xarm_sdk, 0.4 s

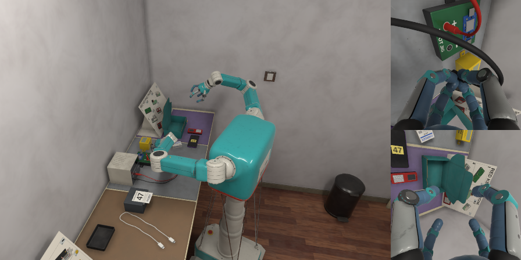R 483 -315 390, 66 12 -74, 73 -33 60, 69, tips 0 -42 123, 41 0 123, 0 41 123, -41 0 123. L 601 12 109, 68 -13 -72, 47 83 29, 2, tips 0 13 122, 7 0 119, 0 -3 118, -12 0 122. Base. Camera -325 1164 1319, 38 -71 -59, -87 -49 2
right.set_servo_cartesian([483.0, -314.8, 389.9, 141.0, -18.0, 79.5])
right.set_gripper_position(466)
right.move_thumb(0.0, -41.5, 123.2)
right.move_index(41.2, 0.0, 122.9)
right.move_middle(0.0, 41.0, 122.9)
right.move_ring(-40.9, 0.0, 123.0)
left.set_servo_cartesian([601.5, 11.9, 108.5, 157.9, 39.1, 136.1])
left.set_gripper_position(16)
left.move_thumb(0.0, 12.7, 121.8)
left.move_index(6.5, 0.0, 118.5)
left.move_middle(0.0, -3.1, 117.7)
left.move_ring(-11.8, 0.0, 122.2)
base.move(0.0, 0.0, 0.0)

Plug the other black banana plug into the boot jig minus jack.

right.set_servo_cartesian([483.1, -315.0, 389.7, 141.0, -18.1, 79.5])
right.set_gripper_position(470)
right.move_thumb(0.0, -42.0, 123.1)
right.move_index(41.7, 0.0, 122.6)
right.move_middle(0.0, 41.5, 122.7)
right.move_ring(-41.3, 0.0, 123.1)
left.set_servo_cartesian([635.5, 22.4, 84.8, 146.8, 30.0, 121.8])
left.set_gripper_position(0)
left.move_thumb(0.0, -6.8, 108.9)
left.move_index(-13.4, 0.0, 103.7)
left.move_middle(0.0, 14.5, 103.7)
left.move_ring(16.9, 0.0, 100.5)
